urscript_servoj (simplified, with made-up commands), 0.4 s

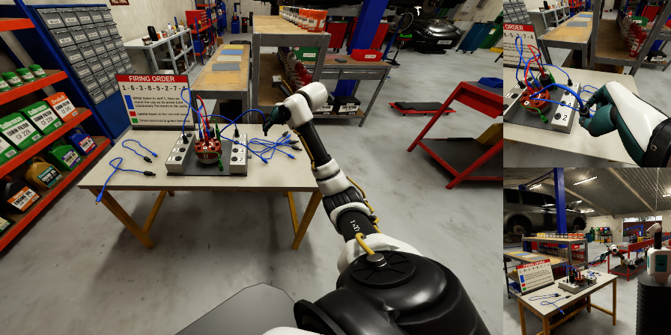R joints 35 42 106 39 -89 60, 567 -400 303, 34 44 -83, 78 -62 -1, 6, tips 15 32 123, 15 63 125, 7 45 63, -10 43 56, -22 42 51. Torso joints 365. Base. Head -30 42. Camera 76 -48 652, 62 -37 -69, -50 -87 1
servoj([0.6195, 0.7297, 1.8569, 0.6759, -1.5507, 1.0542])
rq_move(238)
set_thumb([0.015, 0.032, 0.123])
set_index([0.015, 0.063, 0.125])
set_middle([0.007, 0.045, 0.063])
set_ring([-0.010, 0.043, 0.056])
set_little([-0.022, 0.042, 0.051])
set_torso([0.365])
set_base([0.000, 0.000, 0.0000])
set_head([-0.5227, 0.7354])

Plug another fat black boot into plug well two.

servoj([0.5711, 0.4804, 1.7552, 0.5055, -1.4107, 0.8938])
rq_move(255)
set_thumb([0.021, 0.071, 0.103])
set_index([0.025, 0.019, 0.098])
set_little([-0.021, 0.042, 0.051])
set_base([0.000, 0.000, -0.0002])
